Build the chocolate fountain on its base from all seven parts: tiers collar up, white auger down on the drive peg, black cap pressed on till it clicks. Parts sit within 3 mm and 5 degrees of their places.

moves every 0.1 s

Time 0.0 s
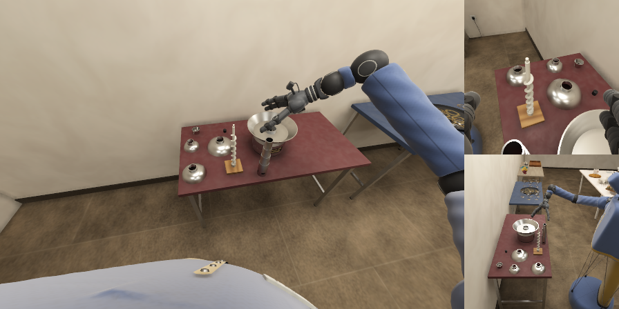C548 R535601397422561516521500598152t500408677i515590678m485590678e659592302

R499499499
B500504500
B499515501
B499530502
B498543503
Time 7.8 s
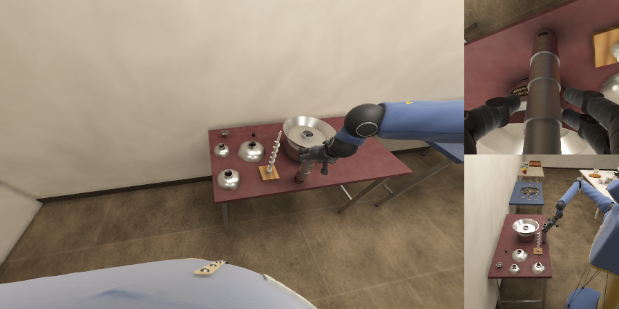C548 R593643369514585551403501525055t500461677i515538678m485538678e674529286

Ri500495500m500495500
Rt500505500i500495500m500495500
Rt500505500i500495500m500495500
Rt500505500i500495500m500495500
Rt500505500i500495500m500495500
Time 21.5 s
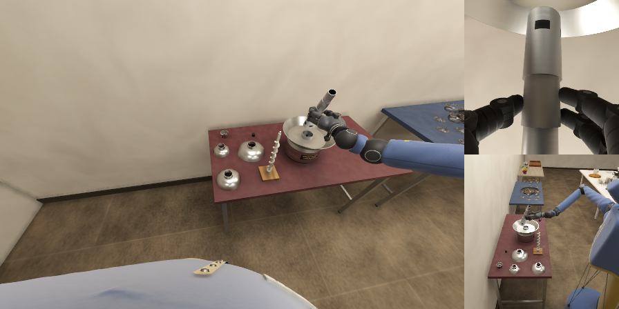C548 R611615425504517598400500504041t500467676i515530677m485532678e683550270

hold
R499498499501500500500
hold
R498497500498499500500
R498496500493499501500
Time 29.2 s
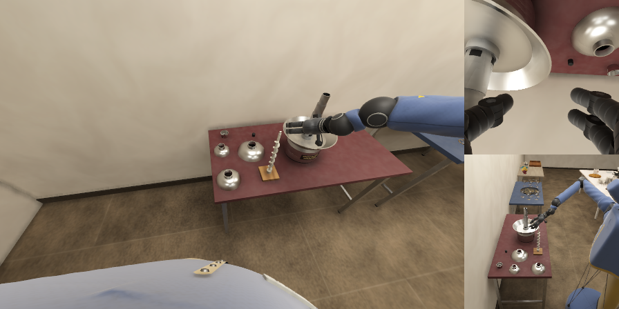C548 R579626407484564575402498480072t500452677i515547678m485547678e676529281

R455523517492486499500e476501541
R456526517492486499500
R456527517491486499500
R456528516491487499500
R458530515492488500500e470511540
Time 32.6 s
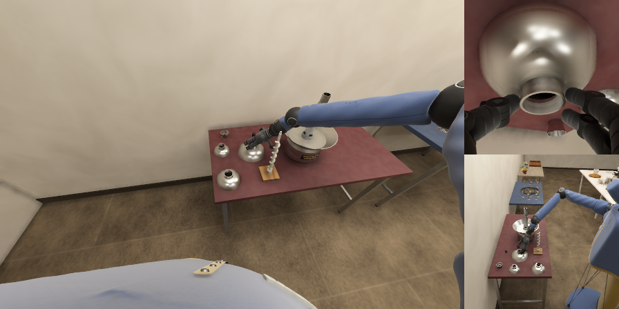C548 R531675429459582541420490441055t500461676i515540678m485538678e637549330

Rt500503500i500495500m500496500
Ri500495500
Rt500504499i500497499m500497499
Rt500512497i500491498m500492498
Rt500519495i500486497m500488497
Rt500516496i500487497m500491498
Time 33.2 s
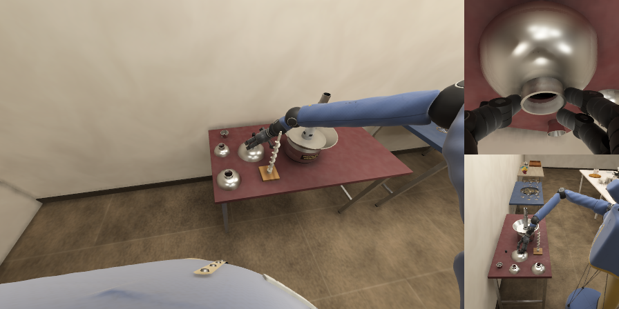C548 R531675429459582541420490441045t500465676i515537678m485529676e637549330

hold
Rt500511498i500488498m500500501
Rt500508498i500490498m500502501
R499498500t500505499i500492499m500504501
R499491499t500504499i500493499m500505501
R498481499t500503499i500494499
R499466499500501499500t500502500m500502501
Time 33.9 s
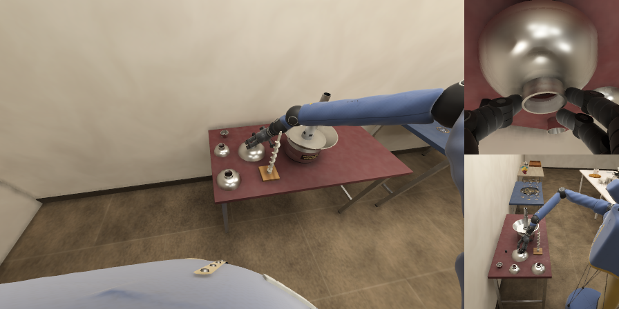C548 R531672429459582541420489441047t500465676i515539678m485531677e637547330

R501455499500502499500i500492499e504474495
R508448499500505500500t500505499i500491499m500498500e507467491
R514447499500507500500
R519447498500508500500i500493499
R521448498500509500500t500505499i500494499e512471484
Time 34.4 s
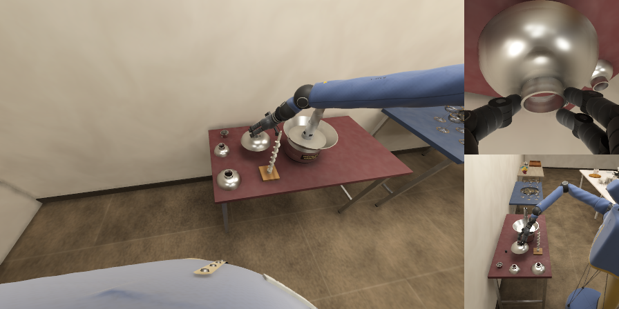C548 R536647429463582545415490449047t500464677i515538679m485530677e643531323

R523449499499511499500t500504499m500501500
R521449499499512500500t500503499i500495499
R522449499500512500500e509475484
R523450498500513500500m500501500e507472484
R523449499500513499500t500505499i500494499e504471485
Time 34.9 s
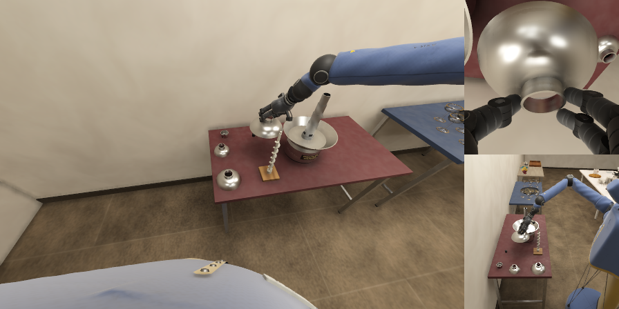C548 R549621428474582551406489469048t500464677i515538679m485531677e648516314

R523450498500514499500i500493498m500499500e503473485
R523450499500514500500t500506499e502473485
R524450499499514500500e500473486
R525450499499514499500e499474487
R525451499500515499500t500505499e498475487
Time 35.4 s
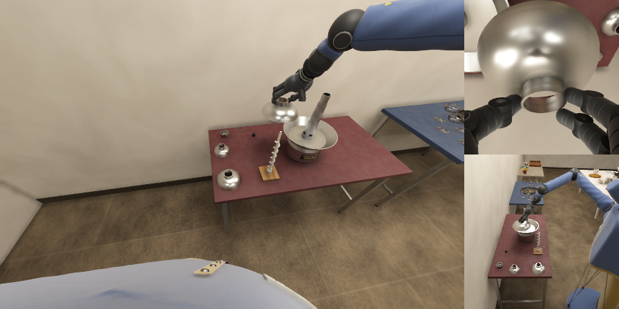C548 R563596428487582556401489493047t500464677i515538678m485530677e649501305

R527452499500515499500e498476487
R529454499500514499500t500504499i500494499e498478487
R531455499500513499500e499479486
R533458499500513500500e500482486
R538462499500513500500m500501500e502485486
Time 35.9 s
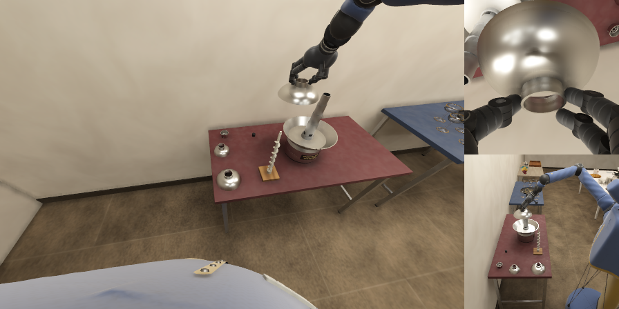C548 R580572428502582558402489518047t500464677i515538678m485530677e649488297

R542468499499512499500i500493499e504490487
R547478498499511499500e508496487
R549488499500510499500e511501487
R547501499500509499500t500505499m500499500e513508489
R541513499500508500500e513513493
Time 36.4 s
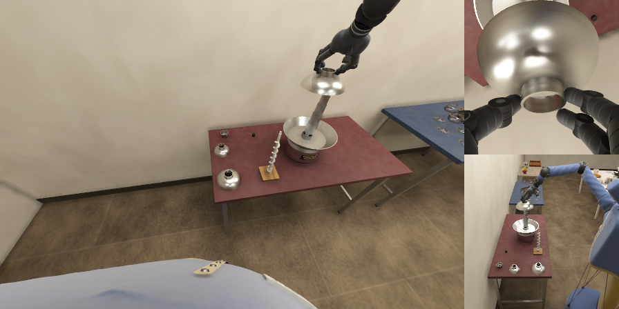C548 R605564428513582556407490536048t500464677i515538678m485531677e654486290

R526522499500506500500
R512526499
R501528499
R498526499i500494499
R497522499t500504499e503511505
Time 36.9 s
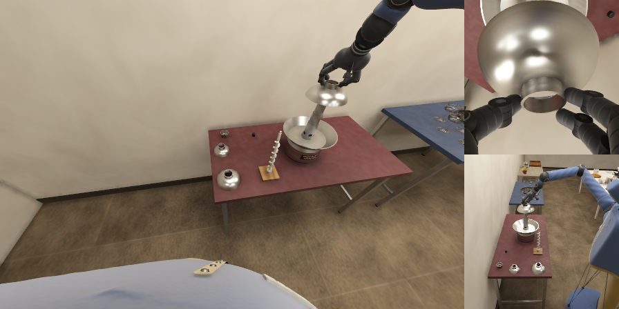C548 R613578428515582555409490541047t500464677i515538678m485530677e658493290

R498517499m500501500
R498509498
hold
R499498499i500493499
Rt500505499m500499500
